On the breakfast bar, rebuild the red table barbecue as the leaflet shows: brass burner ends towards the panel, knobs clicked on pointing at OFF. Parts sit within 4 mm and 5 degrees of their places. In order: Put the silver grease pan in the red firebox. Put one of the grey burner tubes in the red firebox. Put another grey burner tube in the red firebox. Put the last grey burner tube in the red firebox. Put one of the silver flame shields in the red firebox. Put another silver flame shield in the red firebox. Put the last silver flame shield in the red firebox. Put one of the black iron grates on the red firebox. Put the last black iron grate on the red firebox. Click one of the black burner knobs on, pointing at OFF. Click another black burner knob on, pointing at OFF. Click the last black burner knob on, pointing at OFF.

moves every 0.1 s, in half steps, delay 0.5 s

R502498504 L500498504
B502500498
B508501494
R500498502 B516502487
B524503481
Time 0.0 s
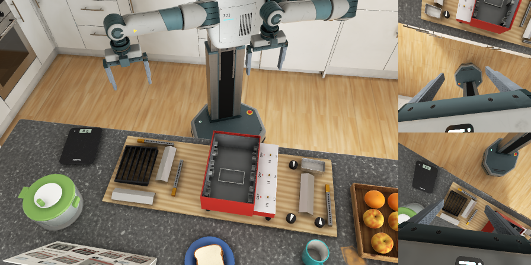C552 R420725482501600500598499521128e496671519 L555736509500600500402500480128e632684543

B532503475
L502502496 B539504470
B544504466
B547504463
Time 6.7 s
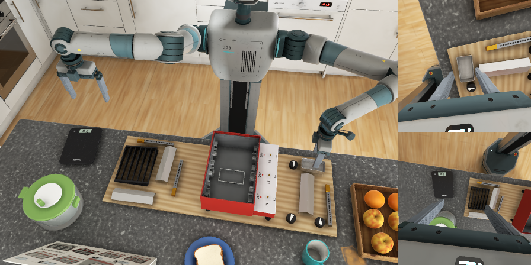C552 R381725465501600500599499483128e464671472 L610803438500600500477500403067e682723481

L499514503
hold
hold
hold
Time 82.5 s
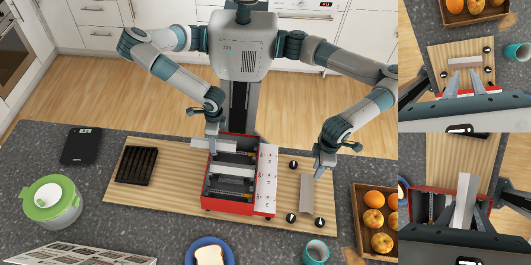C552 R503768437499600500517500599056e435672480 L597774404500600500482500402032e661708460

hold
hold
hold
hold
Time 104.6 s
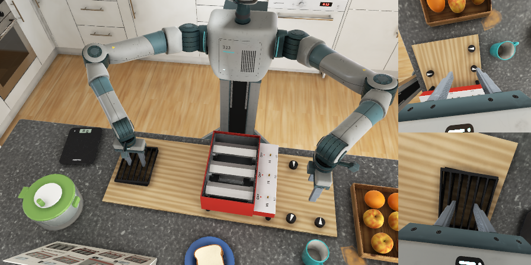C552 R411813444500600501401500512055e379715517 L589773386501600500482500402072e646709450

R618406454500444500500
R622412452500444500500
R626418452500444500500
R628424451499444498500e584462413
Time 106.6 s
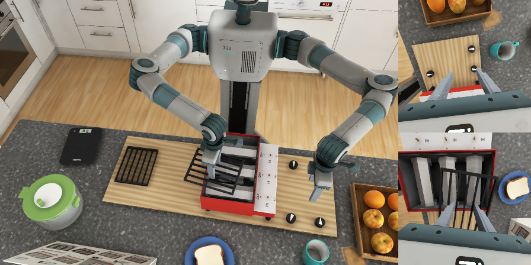C552 R502769406499600501470500405055e439695467 L589774386501600500482500402072e646709450

hold
hold
hold
hold
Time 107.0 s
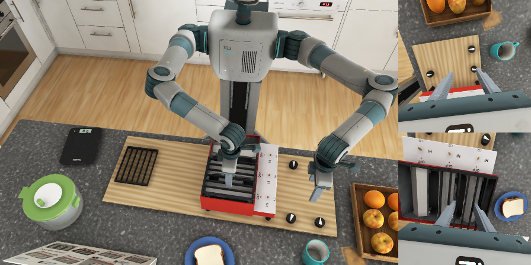C552 R515775401500600501482501402055e453700461 L590774386501600500482500402072e646709450

hold
R496492504
hold
hold
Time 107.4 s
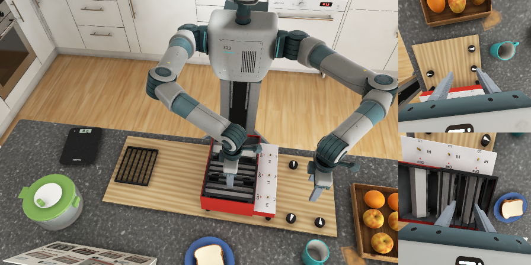C552 R515775401499600500483500401055e454701461 L589773386501600500482500402072e646709450

hold
hold
hold
hold
hold
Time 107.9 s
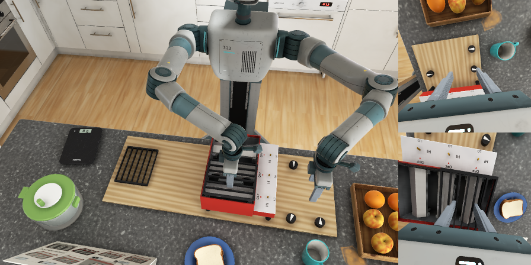C552 R515775401499600500483500401055e454701461 L589774386501600500482500402072e646709450

R499498503504500494500
R500502500506500490500
R500508500
R498510501
R493508499
R487504497
R488502499498500501500
R491506500497500504500
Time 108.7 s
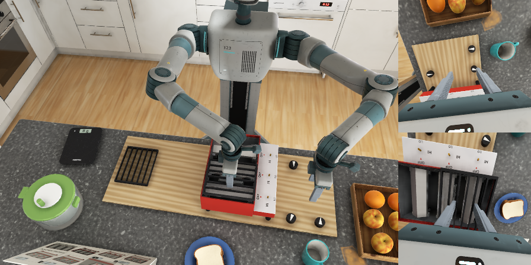C552 R515775401501600502483502402055e453702460 L589774386501600500482500402072e646709450

R496510502496500504500
R499512503495500507500
R502512504
R502508504
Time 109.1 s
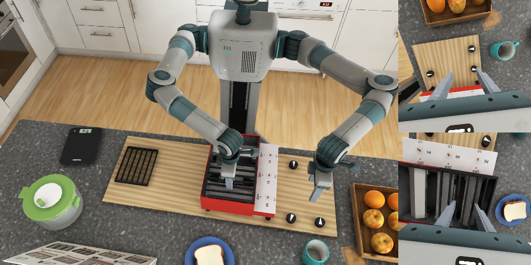C552 R514777400504600503483504402055e453704460 L589774386501600500482500402072e646709450

hold
R500500504498500501500
hold
R500496504
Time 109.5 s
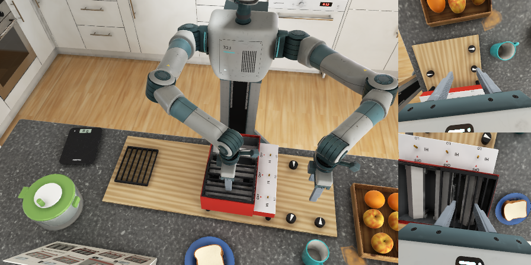C552 R514779400501600502482502402055e453704460 L589773386500600500482500402072e646709450

R500496504
hold
R500500504499500498510
hold
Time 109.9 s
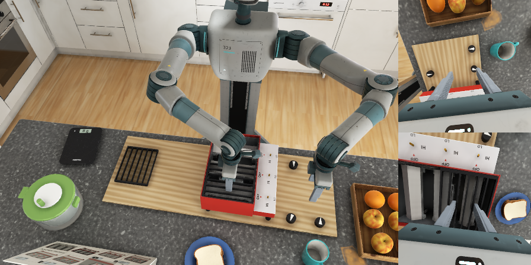C552 R514781400499600500482500402055e454704460 L589774386501600500482500402072e646709450

hold
hold
R496494502
R493472504
R482448509
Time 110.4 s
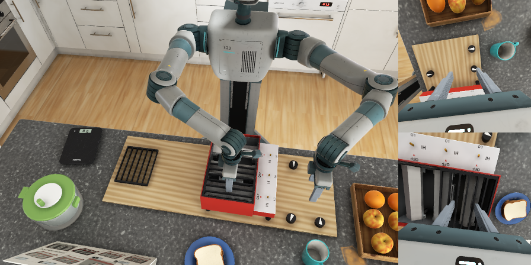C552 R514781400499600500483500402065e454704460 L589774386501600500482500402072e646709450

R456428520500502500500
R426426535500508500500
R396442548500522500500
R374466557500540500500e387468550
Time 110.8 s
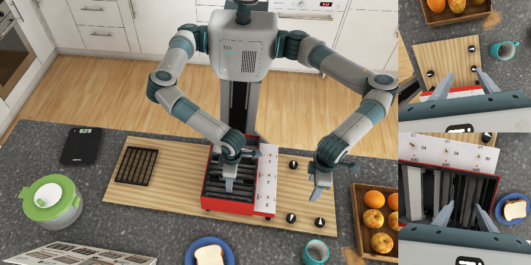C552 R514781400500600500483500402065e454704460 L589774386501600500482500402072e646709450

R365492561502552499500e380478556
R362512563502560499500
R364526564502564499500
R364534564500564500500
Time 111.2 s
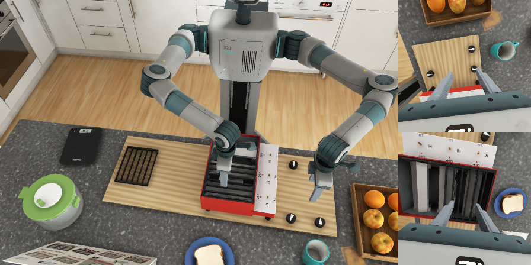C552 R508771403499600500480500402065e449699462 L590774386500600500482500402072e646709450

R364542564500566500500
R366546563500564500500
R368550562503566501500e405522570
R370552561503564501500e412522574
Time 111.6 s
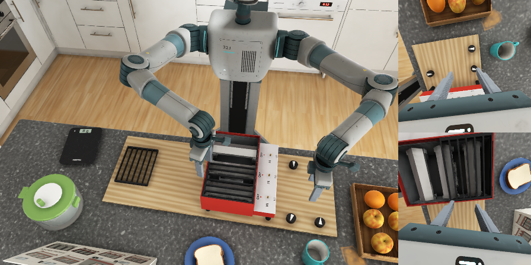C552 R487770412500600500455500411065e430695471 L589773386501600500482500402072e646709450

R371556560502564499500e418526573
R371558560500564500500
R373560559500564500500
R373562559501566502500
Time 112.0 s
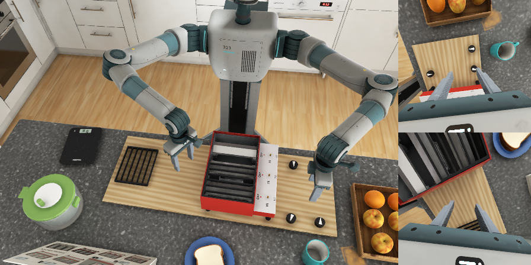C552 R467777421500600499427500431065e411696482 L589773386500600500482500402072e646709450

R372564558501566502500
R374566557501564502500e440540577
R380564556500560500500e447538576
R387562552500554500500e455536570
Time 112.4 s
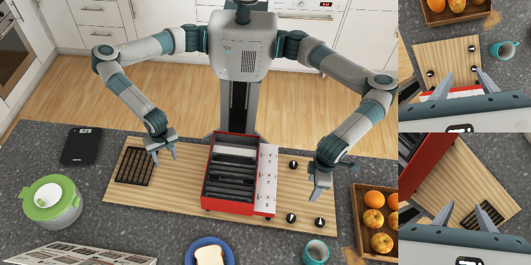C552 R447785430500600500408500460065e397700494 L589773386501600500482500402072e646709450

R406552545500542500500
R424542536
R452526524501514502500
R476514514
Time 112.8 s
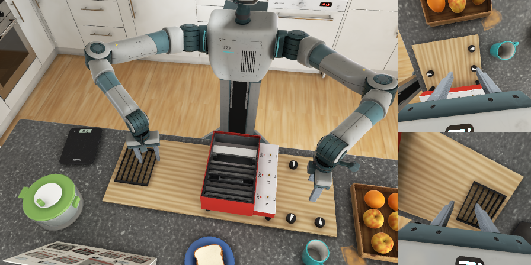C552 R427796438500600500400500494065e386706507 L589773386501600500482500402072e646709450

hold
hold
R501498502
hold
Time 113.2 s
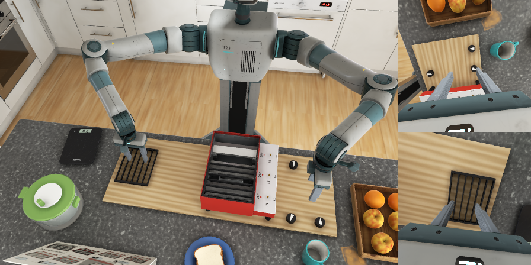C552 R412804445501600500401501516065e379711518 L589773386501600500482500402072e646709450

hold
hold
R503498501
R504498500
hold
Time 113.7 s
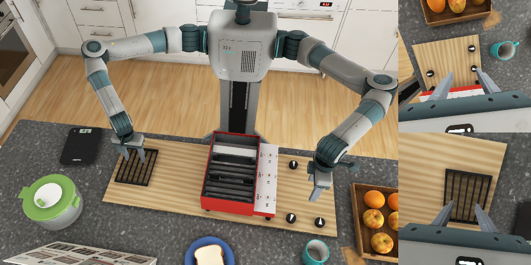C552 R410805446500600501402500518065e378712520 L589773386501600500482500402072e646709450

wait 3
R502510499
R501526497
R500542496
R501550497
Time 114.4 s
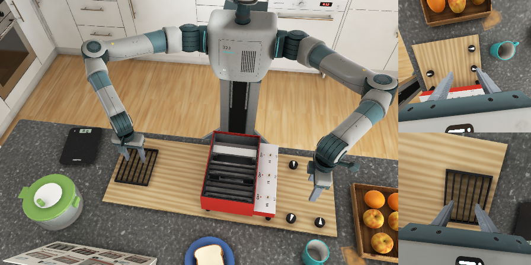C552 R411805445500600501402500517065e378712520 L589773386501600500482500402072e646709450

R502548499
R501538502
R501524502
hold
hold
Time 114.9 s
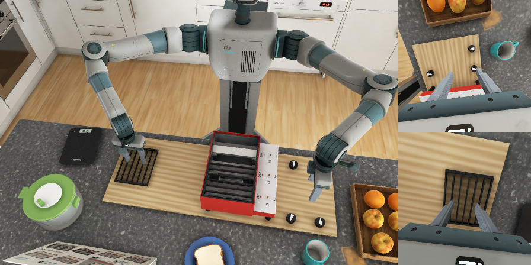C552 R411808445500600501402500517065e379714518 L589773386501600500482500402072e646709450

hold
hold
R501498502500498500474
hold
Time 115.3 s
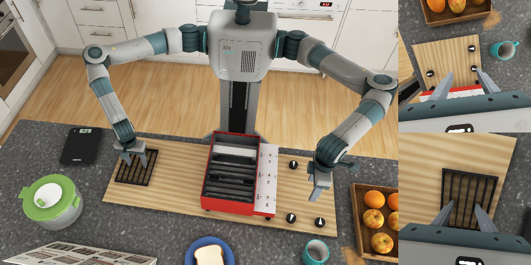C552 R410815444500600501402500517065e379717517 L589773386501600500482500402072e646709450

hold
hold
hold
hold
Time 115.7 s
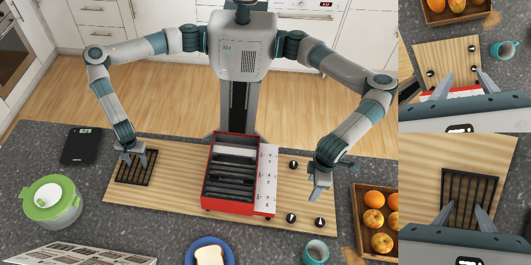C552 R410816444500600501402500517064e379717517 L589773386501600500482500402072e646709450

R514474502498506501500
R527446500498512501500e506472495
R551414499498526501500e511456490
R571388498500538500500e518442482
R591380499500548500500e526438471
R605380499500554500500e533436463
R613388497500556500500e538438456
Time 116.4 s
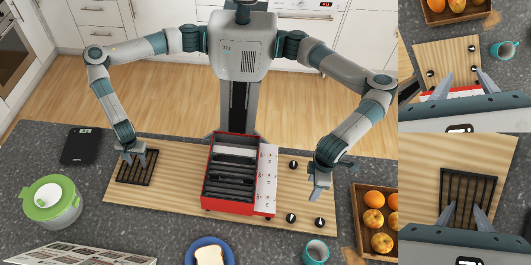C552 R411815444500600501402500518055e379717517 L589773386501600500482500402072e646709450

R620394498500556500500e546436450
R626400497500556500500e554434444
R630408500500556500500e563432439
R636416499500556500500e571432435
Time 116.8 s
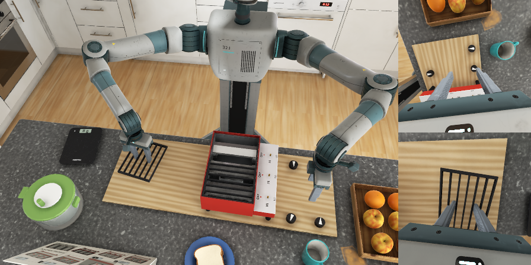C552 R421800444500600500407500538055e381709515 L589773386501600500482500402072e646709450

R640424497500556500500e578434432
R644434497500556500500e587436429
R647444498500556500500e596440427
R649454499500556500500e603442428
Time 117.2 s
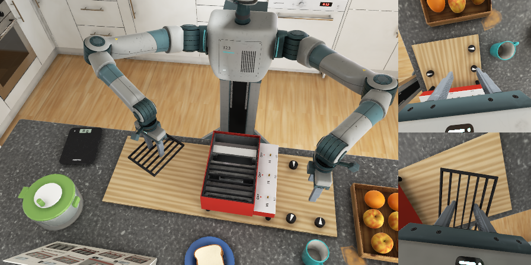C552 R440785443500600500423500564055e387699509 L589773386501600500482500402072e646709450

R651464498500556500500e612446428
R653474497499556498500e618456427
R656484498499558498500e624460431
R654496499499558498500e630468433
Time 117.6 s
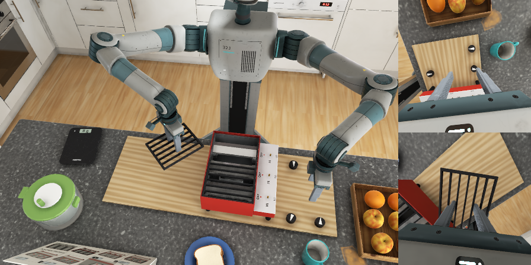C552 R461774442500600500446500584055e398689499 L589773386501600500482500402072e646709450

R651506498500556500500e636474436
R647516498500552500500
R638522498500548500500
R616522500499536498500
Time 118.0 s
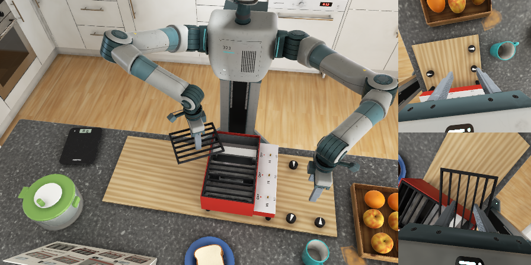C552 R485769441500600500474499597055e414680488 L589773386501600500482500402072e646709450

R592520501499524498500
R556512501
R528504502
hold
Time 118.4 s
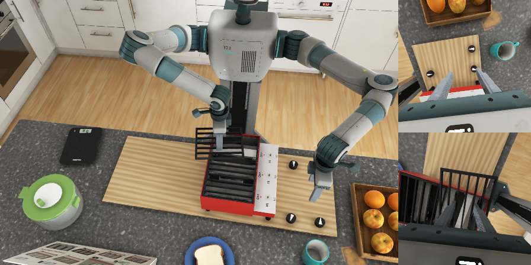C552 R508771440500600501504499600055e435674478 L589774386501600500482500402072e646709450

hold
hold
hold
hold
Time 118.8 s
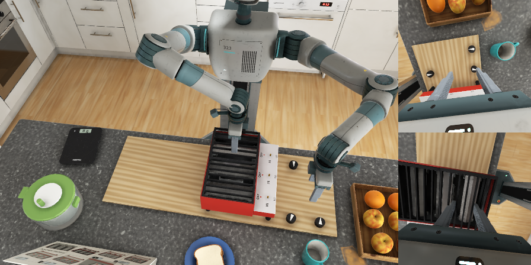C552 R522774440500600501517499598055e450674473 L590774386500600500482500402072e646709450

hold
R496494504
hold
hold
hold
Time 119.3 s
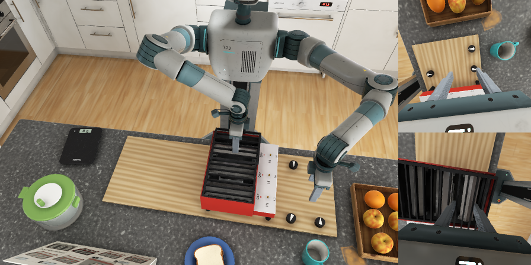C552 R523775440500600500518499598055e451675472 L589773386501600500482500402072e646709450

hold
hold
hold
hold
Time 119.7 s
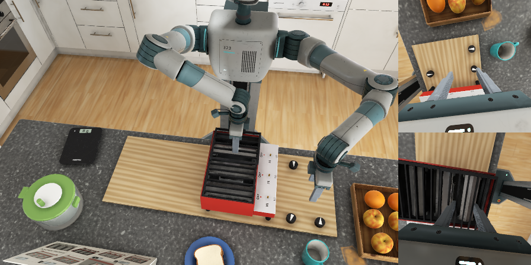C552 R523775440500600500518499598055e451675472 L589774386501600500482500402072e646709450

R495500498494500496500
R492504493490500494500e489496505
R490508494e491496504
R492510497494500496500e501496502
R492508506e505494502
R493504513e506492504
R493504513501500502500e507496501
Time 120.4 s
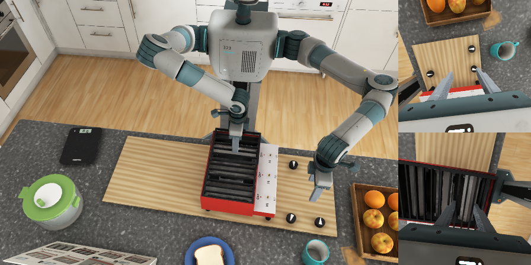C552 R523775440501600499518501598055e451674472 L589774386501600500482500402072e646709450

R494506510504500503500e511506495
R496510506506500504500
R497514504507500505500
R498512501
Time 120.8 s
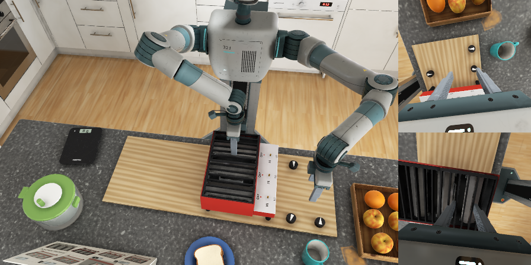C552 R522777439503600496518503598055e450673473 L589774386501600500482500402072e646709450

R500508500504500503500
R500502500
hold
hold
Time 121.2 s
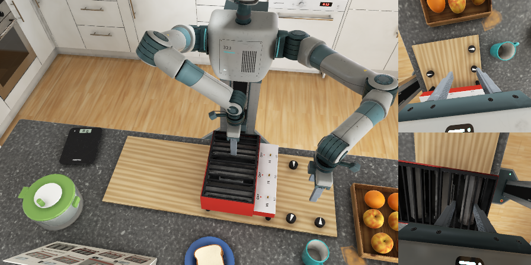C552 R521779440502600498518502598055e451672473 L590774386500600500482500402072e646709450

hold
R498500501500500500510 L489518496500490500481
R497498504 L481540489500478500500
R493478504 L471562483500466500500
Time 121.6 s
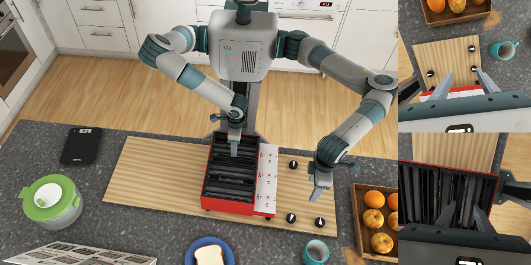C552 R521781439501600500518500598055e453674472 L589773386501600500482500402072e646709450

R484456508 L465576480500460500500
R461432515 L462582479498456501500
R437422527 L461584480498454501500
R411424536 L461584480498452501500
R393436545 L461582480500454500500
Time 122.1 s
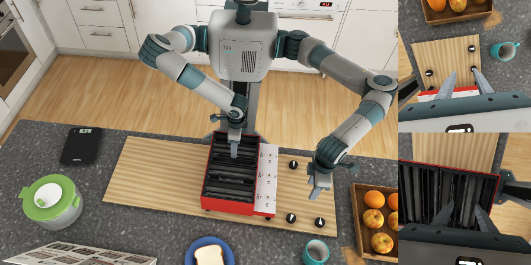C552 R522781439501600500518500598065e453675472 L588776385500600500486500401053e645710449

R379452549 L466574481500462500500
R371466551 L471562483499470498500
R370478552 L481542489497480499500
R368484553
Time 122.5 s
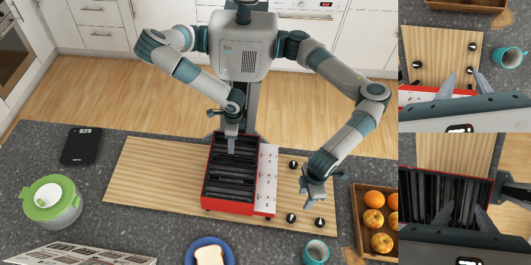C552 R517773440501600500518500598065e447670476 L583788382500600501508501400053e640716445

R369488555 L496506500498496501500
R369492555501500502500
R369496555 L499498503
R370498552e400530591
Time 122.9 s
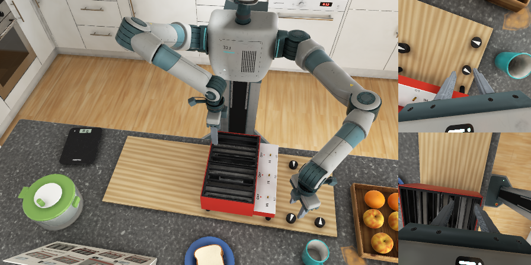C552 R500765447501600499518500598065e431666487 L578800378500600501530501405053e634722442

R375500549e407532591
R383500548
R403500542
R422500532
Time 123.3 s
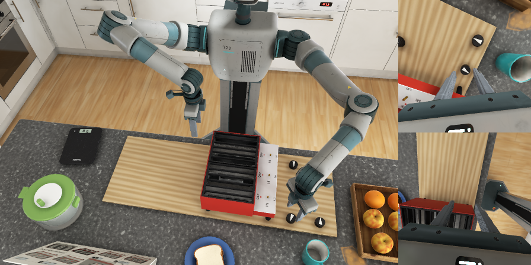C552 R480763455501600499518500598065e412667500 L577803377500600500534500406053e632724441

R453498522
R475500513
hold
R499498503
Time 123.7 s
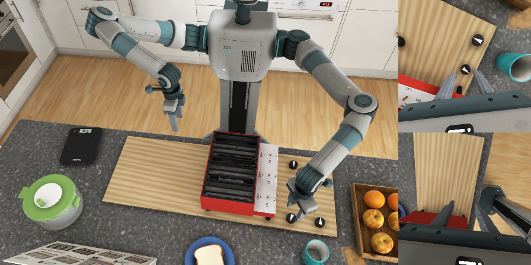C552 R460763462501600500518500598065e396672515 L576803377500600500534500406053e632724441

hold
hold
hold
hold
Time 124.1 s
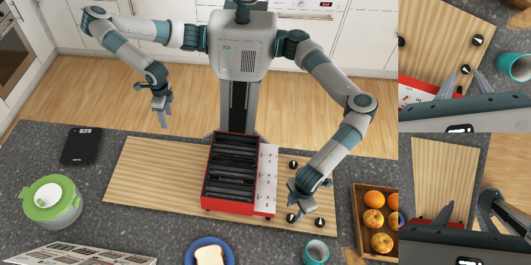C552 R450763466501600500518500598065e389676523 L576803378500600500534500406053e632724441

hold
R503498501 L499498503
hold
hold
L498512501
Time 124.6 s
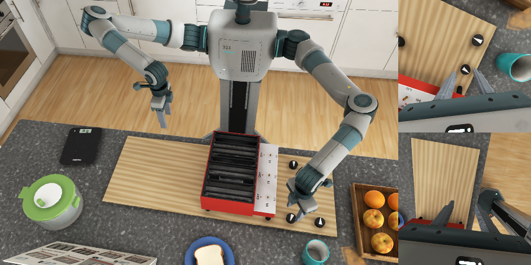C552 R450763466500600500518500598065e389676524 L576803377500600500534500406053e632724441

L498530501
L498548501
L500558500
L501556502
L501546502
L499530503e489514496
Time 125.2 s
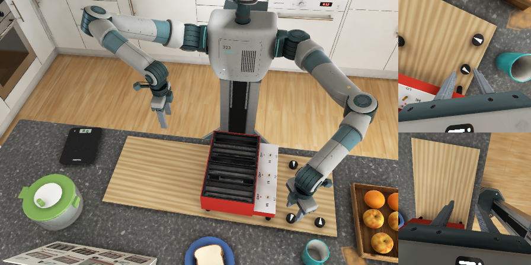C552 R450763466500600500518500598065e390676523 L576804377500600500534500406053e632724441

hold
hold
hold
L502498504
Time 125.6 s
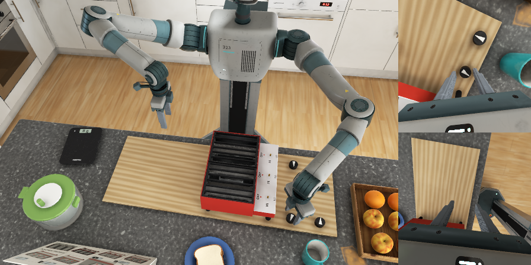C552 R450763466500600500518500598065e390676523 L576813377500600500534500406053e631728441

hold
L502498504500500500470
hold
L501498502
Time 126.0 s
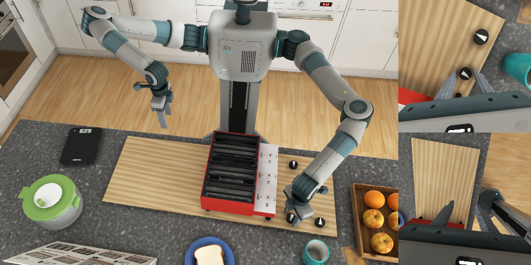C552 R450763466500600500518500598065e390677523 L576816377500600500534500406053e631730441

hold
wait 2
L499474503
L497448504500502500500
L492416506500508500500
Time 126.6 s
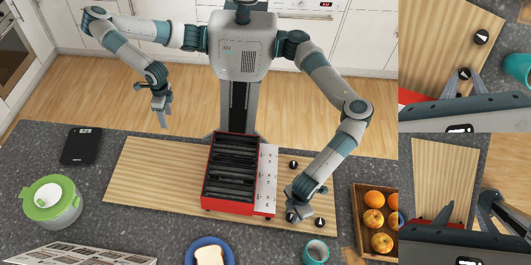C552 R450763466500600500518500598065e390677524 L576816377500600500534500406036e631730441

L485400510500520500500
L479400513500540500500
L476410514500560500500
L472422516500576500500
L469428518500582500500
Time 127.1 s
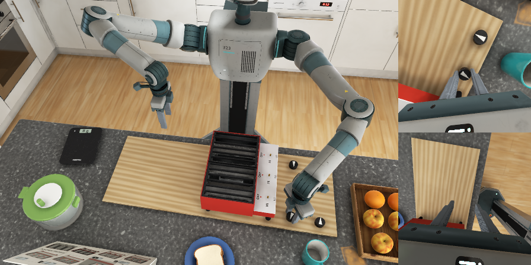C552 R450763466500600500518500598065e390677523 L576812377500600500534500406036e631728441

L462434519500586500500
L455438522500586500500e471472492
L448444526500586500500e470472493
L446454530502586499500
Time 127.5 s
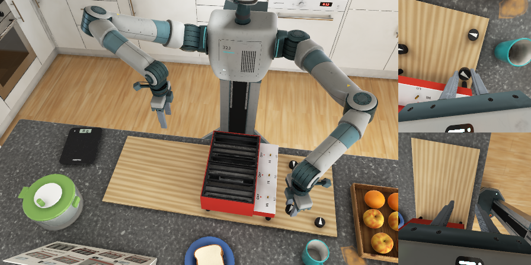C552 R450763466500600500518500598065e390677524 L572797379500600500513500401036e631721441

L439466531500584500500
L436482532500580500500
L441502530500560500500
L451518527500538500500
